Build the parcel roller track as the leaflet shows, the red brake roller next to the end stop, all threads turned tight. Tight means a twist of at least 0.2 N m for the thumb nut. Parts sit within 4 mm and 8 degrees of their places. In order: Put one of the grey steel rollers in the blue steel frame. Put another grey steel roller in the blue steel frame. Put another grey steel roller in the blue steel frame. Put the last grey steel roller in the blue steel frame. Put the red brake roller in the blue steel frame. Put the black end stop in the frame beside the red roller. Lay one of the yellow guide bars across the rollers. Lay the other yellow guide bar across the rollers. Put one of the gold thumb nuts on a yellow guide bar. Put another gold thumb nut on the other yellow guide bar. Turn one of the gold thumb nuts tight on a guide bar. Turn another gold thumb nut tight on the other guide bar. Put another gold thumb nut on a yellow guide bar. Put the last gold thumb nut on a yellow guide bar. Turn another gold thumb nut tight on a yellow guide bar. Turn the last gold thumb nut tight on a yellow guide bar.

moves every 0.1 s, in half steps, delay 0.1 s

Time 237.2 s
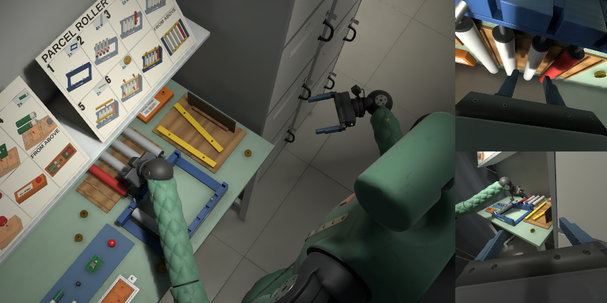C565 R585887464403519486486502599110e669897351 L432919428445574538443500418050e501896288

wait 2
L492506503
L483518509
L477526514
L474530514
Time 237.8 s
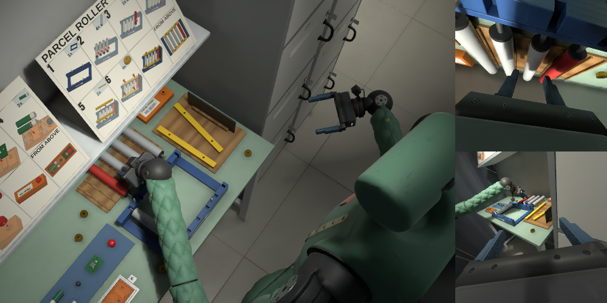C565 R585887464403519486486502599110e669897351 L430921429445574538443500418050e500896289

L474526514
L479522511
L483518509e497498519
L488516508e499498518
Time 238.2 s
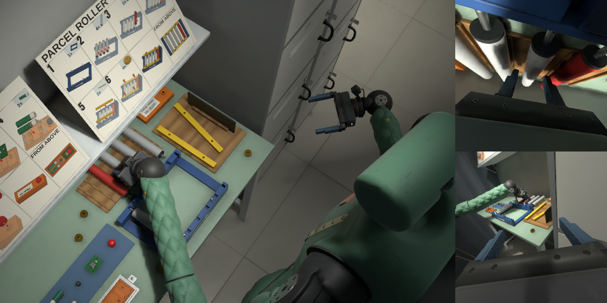C565 R584887464403519486486502599110e669897351 L425927432445574538443500418050e498895293

L493508505e499498513
Le497498506
hold
L499496499500502500460
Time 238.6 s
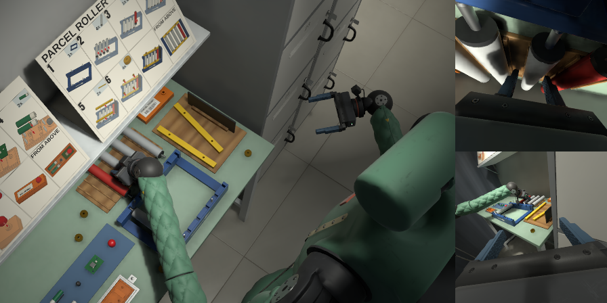C565 R585887464403519486486502599110e669897351 L423930434445574538443500418050e498895294

L499496499500502500460
L500496497500500500460
L503498497500500500462
hold
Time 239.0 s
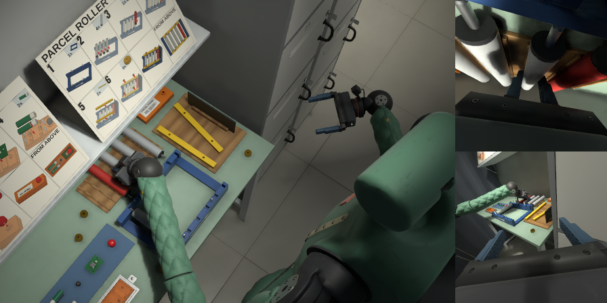C565 R585887464403519486486502599110e669897351 L423930434445574539442500418031e497895294

L501498499
hold
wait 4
L501476499
L503452497
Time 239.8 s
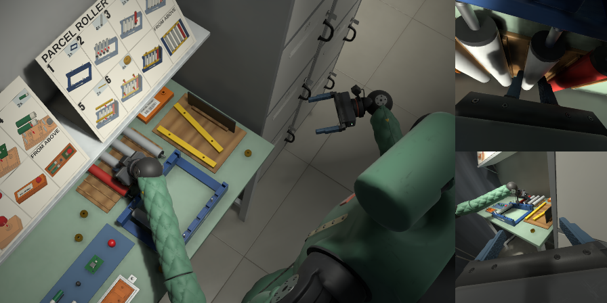C565 R585887464403519486486502599110e669897351 L423930434445574539442499418031e497895294

L507420490e491496498
L520408478e498500487
L546426452e512506460
L566456427e528510433
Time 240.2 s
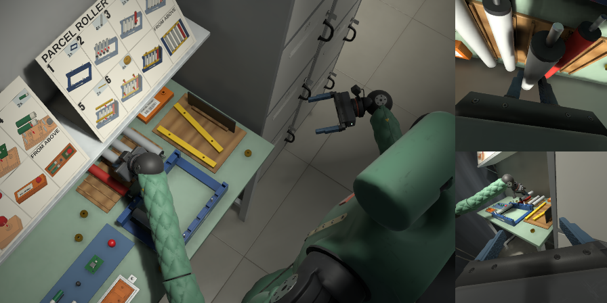C565 R584887464403519486486502599110e669897351 L426915431445574539442500418031e496894292

L578484414e543514417
L582492410e547512410
L583500411e548508411
L582500412e549504410
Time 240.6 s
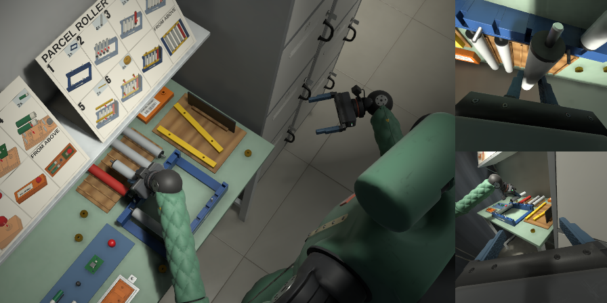C565 R585887464403519486486502599110e669897351 L442911414445574539442500418031e504897276

L583502414e551500411
L582502415e551496414
L569510427e546494426
L552520442e538494440
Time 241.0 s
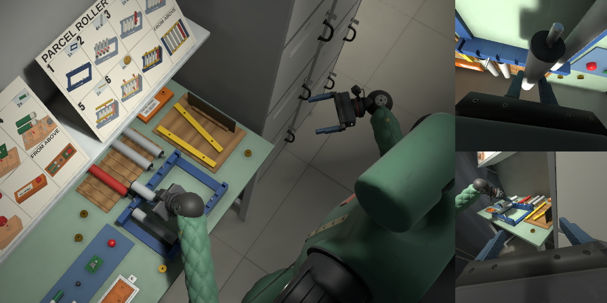C565 R585887464403519486486502599110e669897351 L460912395445574539442500418031e516896253

L532530464
L516534485
L505524494
hold
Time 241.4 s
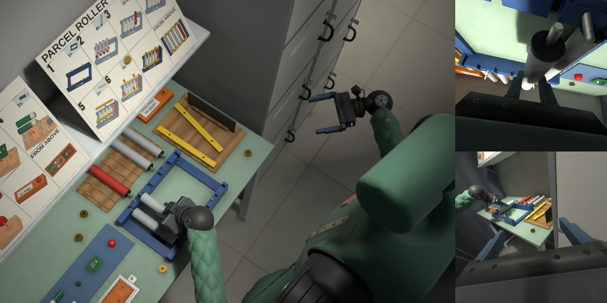C565 R584887464403519486486502599110e669897352 L464918390445574539442500418031e520896248

hold
hold
hold
hold
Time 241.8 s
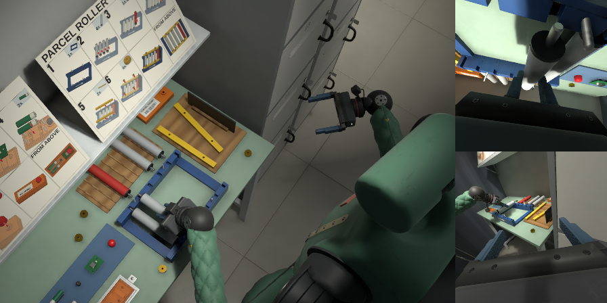C565 R584887464403519486486502599110e669897352 L464919390445574539442500418031e520896247

L503508500
L503520500501500501500
L503524500
L504520498
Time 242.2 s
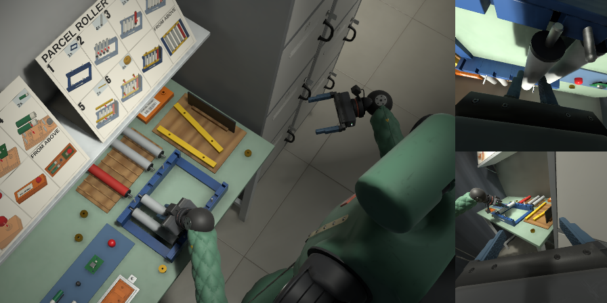C565 R584887464403519486486502599110e669897352 L464922390445574539442500418031e521896247

L503516497
L501516499
L501510499e509502505
hold
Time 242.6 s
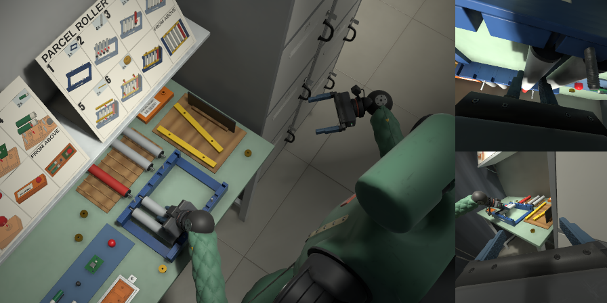C565 R584887464403519486486502599110e669897352 L464926390445574539442500418031e522896247

hold
hold
L501500499500500500510
L501500499500500500508
hold
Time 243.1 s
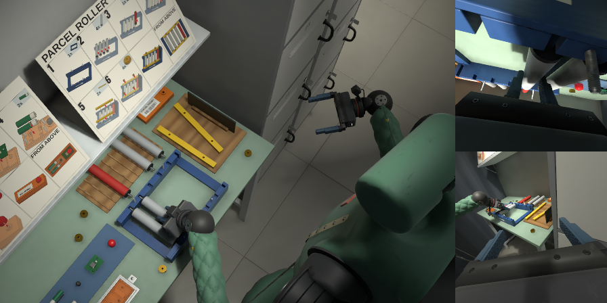C565 R584887464403519486486502599110e669897352 L464926390445574539442500418034e523896247

hold
L501486499
L501468499
L492454517501500501511
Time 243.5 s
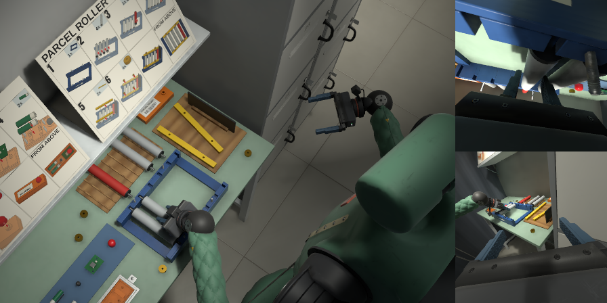C565 R584887464403519486486502599110e669897352 L464925390445574539442500418039e522896247

L478448545
L464456575e468518589
L458476591e467518605
L454490601e466514612
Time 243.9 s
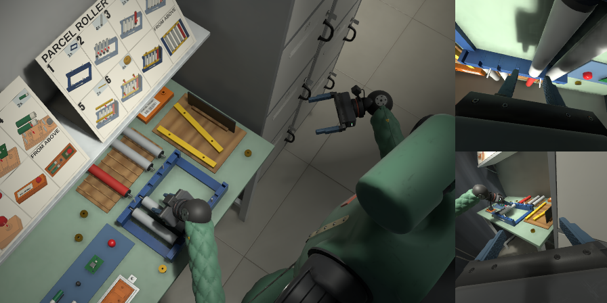C565 R584887464403519486486502599110e669897352 L459916401444573539442500418050e516899262

L454494601e464506611
L454496601e466500609
L454496599e467496608
L456498593
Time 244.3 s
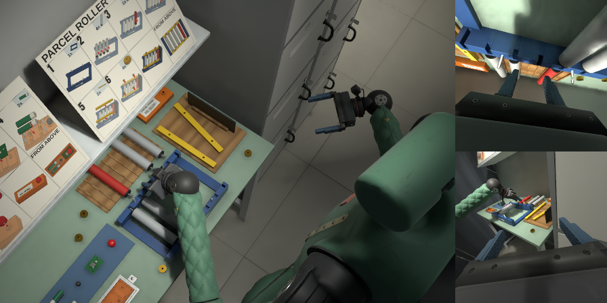C565 R584887464403519486486502599110e669897351 L449916423444573539442500418050e510899284

L462502581
L469508561
L476516538
L487514518
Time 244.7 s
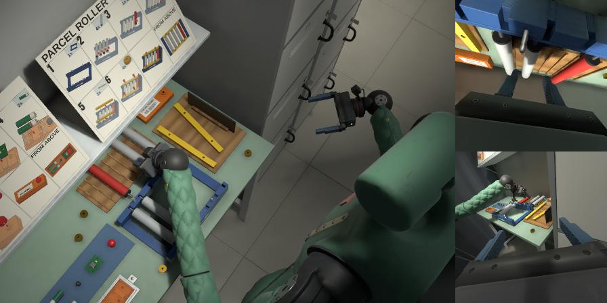C565 R585887464403519486486502599110e669897351 L443917437444573539442500418050e505898296

L495506506
hold
hold
hold
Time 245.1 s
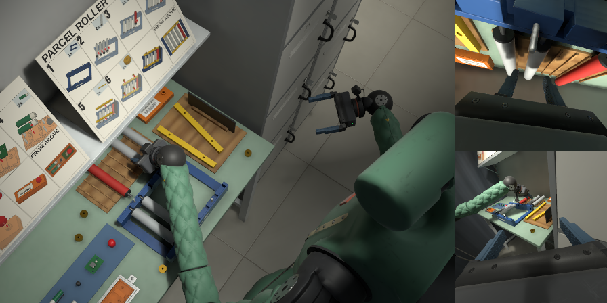C565 R585887464403519486486502599110e669897351 L441919440444573539442500418050e504897298

L490506502
L481516509e498498520
L474526514
L472530516
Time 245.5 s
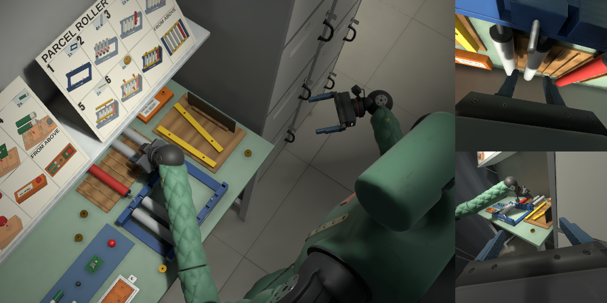C565 R585887464403519486486502599110e669897351 L439921442444573539442500418050e504897300

L474528514
L478522512
L483518509
L488516508
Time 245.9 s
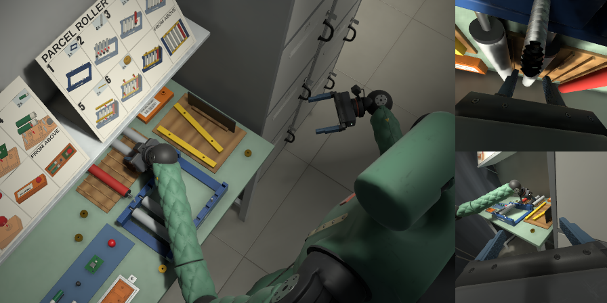C565 R585887464403519486486502599110e669897351 L433928445444573539442500418050e502896304

L492510503
L497500500500498500500
hold
L500496497500500500460
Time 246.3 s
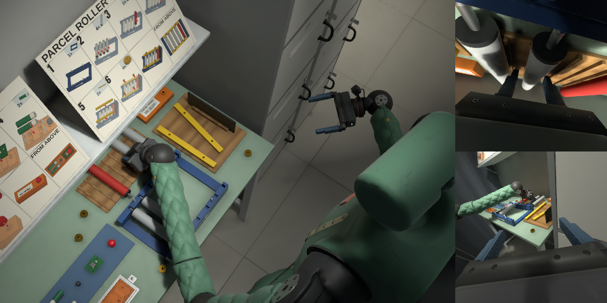C565 R585887464403519486486502599110e669897351 L432930447444573539443500418050e502895305

L498498496500500500460
L500498497500500500460
hold
L501496499500500500469
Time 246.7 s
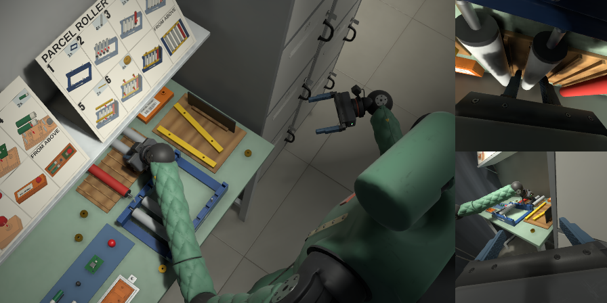C565 R585887464403519486486502599110e669897351 L432930446444573539443500418031e502895305

hold
hold
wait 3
L500480497
L500458497
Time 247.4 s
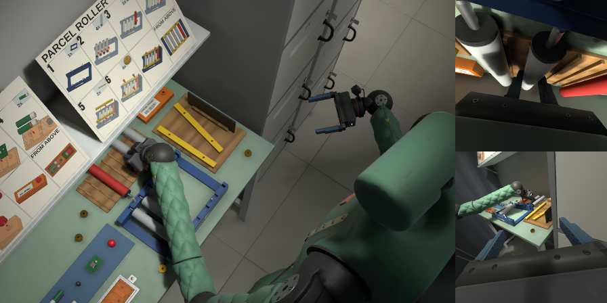C565 R585887464403519486486502599110e669897351 L432930446444573538443499418031e501895305

L499428499e489494506
L504408496e489494506
L519406479e494498492
L536420457e503506470
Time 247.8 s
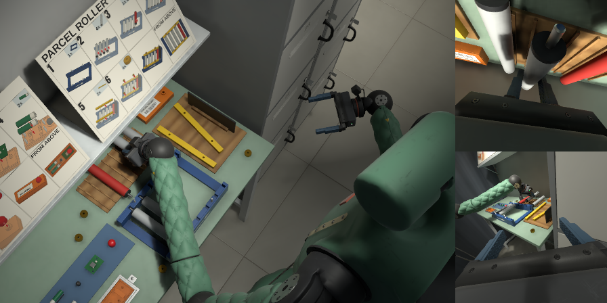C565 R585887464403519486486502599110e669897351 L432918446444573539443500418031e500895306

L553452435e520514448
L564476423e532518432
L572494414e540518420
L574498416e541514419
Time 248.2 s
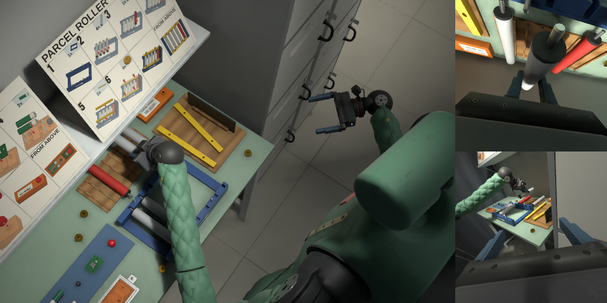C565 R585887464403519486486502599110e669897351 L442907435444573539443500418031e503897295

L572502414e543512417
L570500417e543508420
L571500416e543506417
L572500417e544502419
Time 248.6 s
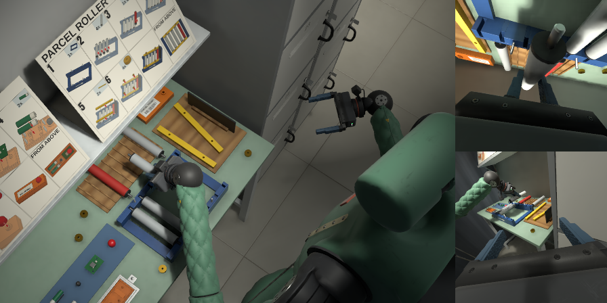C565 R585887464403519486486502599110e669897351 L456907418444573539443500418031e512900278

L562510429e540500429
L548522444e534496442
L532536462e526496456
L519542476e518498471
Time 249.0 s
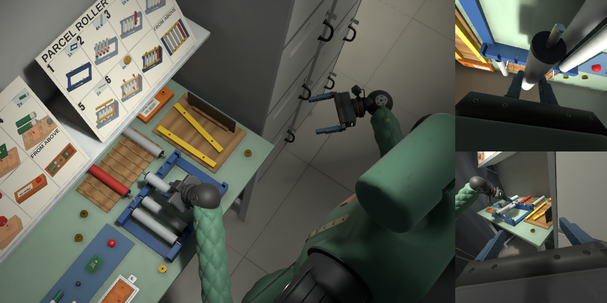C565 R585887464403519486486502599110e669897351 L469909403444573539443500418031e520900262

L507542490e512500487
L504536496e508500494
L501520499e504500498
hold
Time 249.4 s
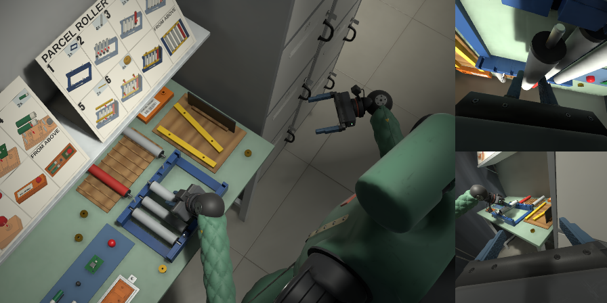C565 R584887464403519486486502599110e669897352 L471918400444573538443499418031e523899257

L501496499
hold
L501498499
L501508499
L503518497
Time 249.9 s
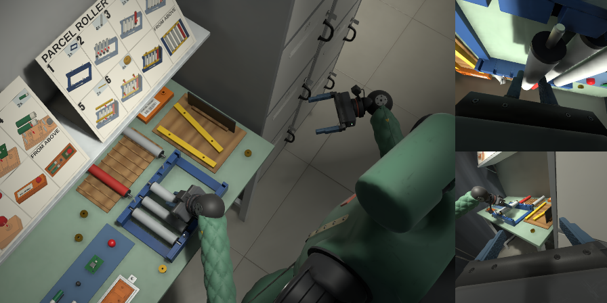C565 R585887464403519486486502599110e669897352 L471919400444573538443500418031e524899257

L503520497
L501518499
L501518499
L501516499
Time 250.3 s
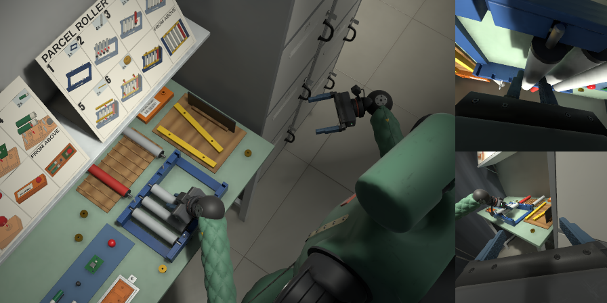C565 R585887464403519486486502599110e669897352 L471924400444573538443499418031e524899256

L500508497
hold
L501498499
hold
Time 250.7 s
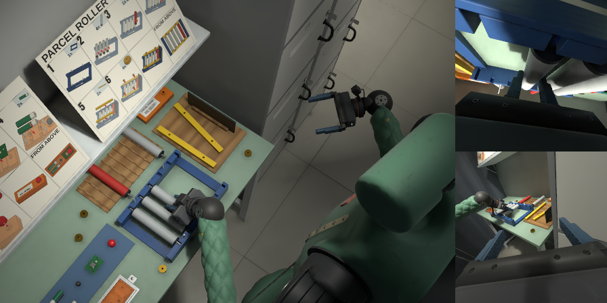C565 R585887464403519486486502599110e669897352 L471926400444573538443499418031e524899256

L501498499500500500510
L501498499500500500508
hold
hold
L501494499
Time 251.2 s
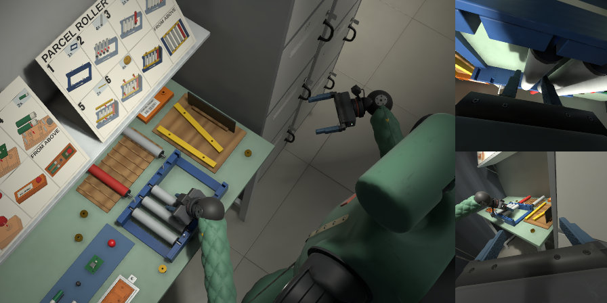C565 R585887464403519486486502599110e669897352 L471926400444573538443499418041e524899256

L501480499
L499464504501500501511e496502513
L485458535e487508545
L471462568e476510581
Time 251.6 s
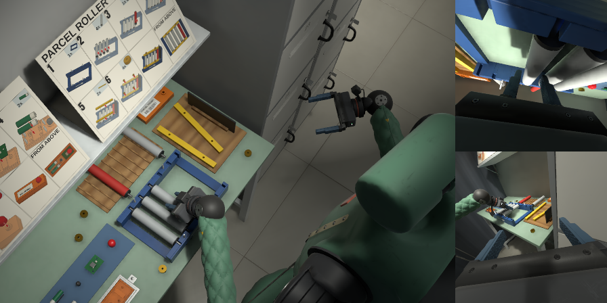C565 R585887464403519486486502599110e669897352 L471922401444573539443499418039e524899257

L461474591e468510601
L458486600e469506606
L458492603e467502608
L460492598e468498604
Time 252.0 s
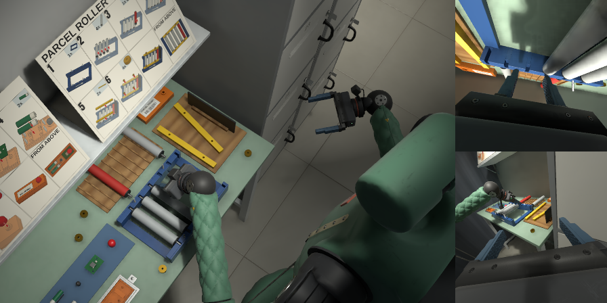C565 R584887464403519486486502599110e669897352 L463918421444573539443499418050e519901276

L457492601e467494608
L459494595e470488602
L460494588e472484593
L467500575e478484578
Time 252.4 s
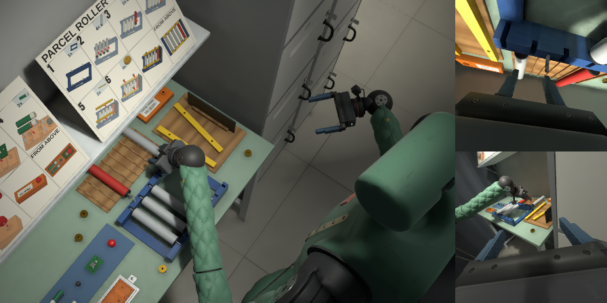C565 R585887464403519486486502599110e669897351 L455917442443573539443499418050e513900297

L473508554e484488556
L482512532
L492508512
hold
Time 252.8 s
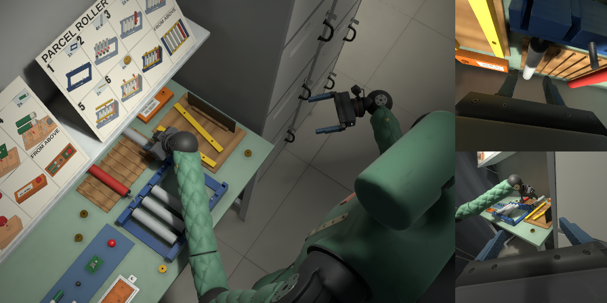C565 R585887464403519486486502599110e669897351 L449919452444573539443499418050e509897310

L500496497
hold
L499498499
L492508503
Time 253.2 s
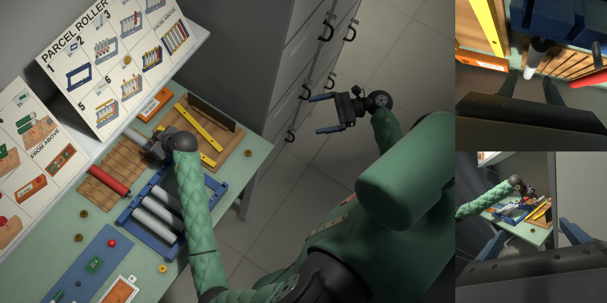C565 R585887464403519486486502599110e669897351 L449919452444573539443499418050e509897310

L483516509
L475526513503502500500
L472528516
L474528514
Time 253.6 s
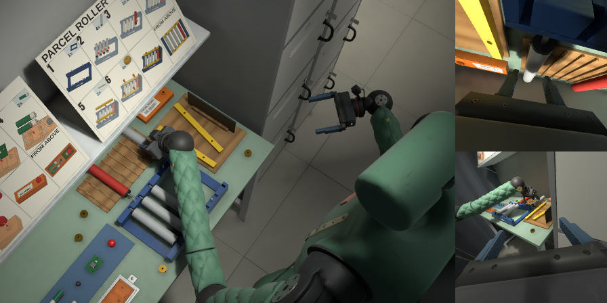C565 R585887464403519486486502599110e669897351 L445925455444573540442500418050e507896312

L479522514500500500500
L483520509
L486516506
L492508503
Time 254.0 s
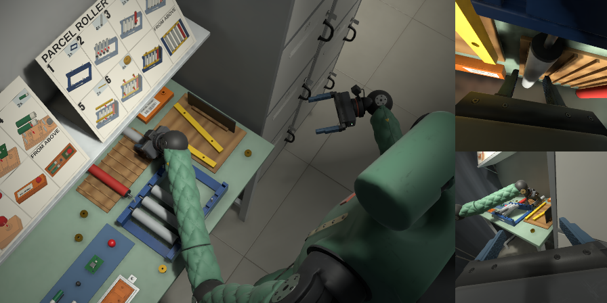C565 R585887464403519486486502599110e669897351 L441930458444573540442500418050e505895315

hold
hold
L500496497500500500460
L500496497500500500460
L500496497500500500460
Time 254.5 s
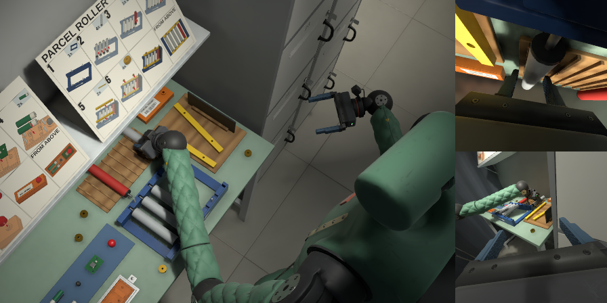C565 R585887464403519486486502599110e669897351 L441930459444573540442500418047e505895315

L500498497500500500460
L500498497500500500469
hold
hold
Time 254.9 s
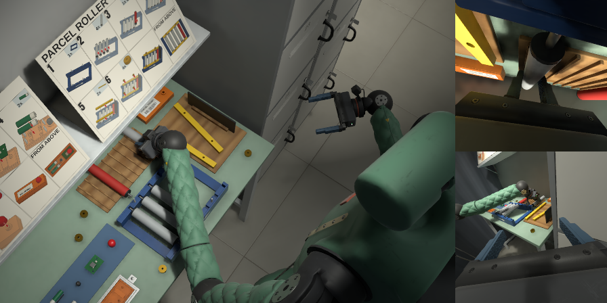C565 R585887464403519486486502599110e669897351 L441930459444573540442500418031e505895315

hold
L500480497e503500508
L501458496
L508426491
L517408478
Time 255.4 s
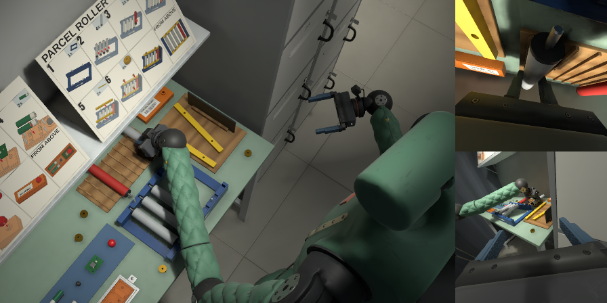C565 R585887464403519486486502599110e669897351 L441923458444573539442500418031e505895315

L535416456e507508471
L552434434e522516449
L565464419e533522433
L569482412e536520422
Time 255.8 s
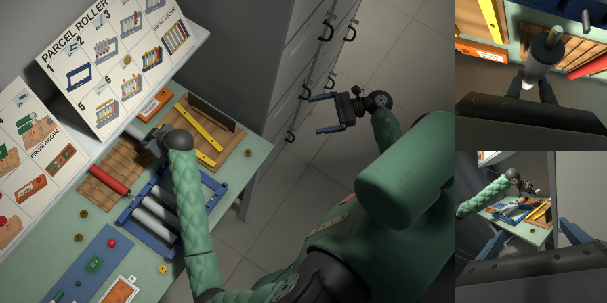C565 R585887464403519486486502599110e669897351 L450909446444573540442500418031e508898304

L571496410e540520417
L572498411e541516416
L572500409e544514413
L569502412e544508416
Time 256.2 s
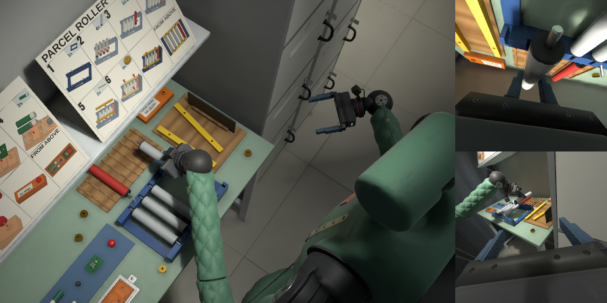C565 R585887464403519486486502599110e669897351 L463909430444573540442500418031e514901291

L564508418e541504419
L557514431e538502429
L545524444
L532530462
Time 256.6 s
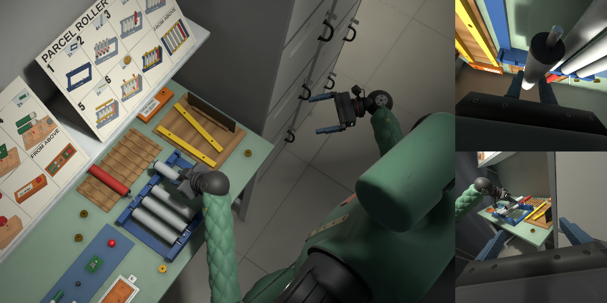C565 R585887464403519486486502599110e669897351 L475911415444573540442500418031e523902274

L516534477
L505532488
L501520496
L503506497
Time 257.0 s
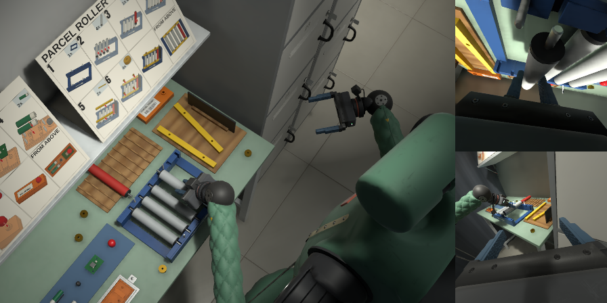C565 R585887464403519486486502599110e669897352 L478918411444573539442500418031e526902267

hold
hold
L503508497501500501500
L503518497
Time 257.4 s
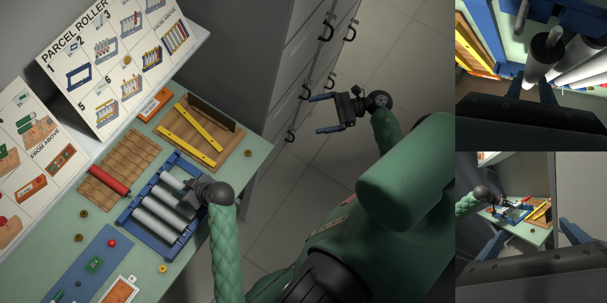C565 R585887464403519486486502599110e669897351 L478919411444573540442500418031e526902266

L501522496501500501500
L500518497e510502498
L501518496
L503516497
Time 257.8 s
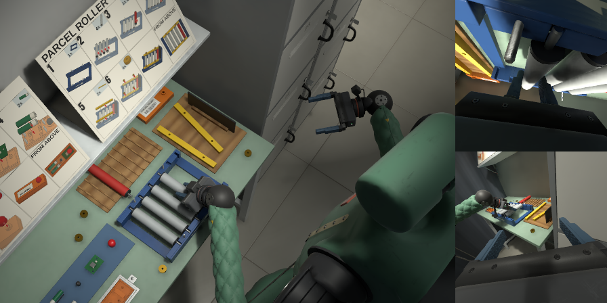C565 R585887464403519486486502599110e669897352 L479924411443572540442500418031e528902265

L501510499
hold
hold
L500498497500500500510
L500498497500500500508
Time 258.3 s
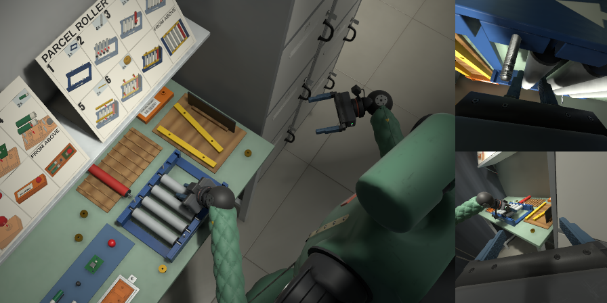C565 R585887464403519486486502599110e669897352 L479926411443572540442500418031e528902265

hold
hold
hold
hold
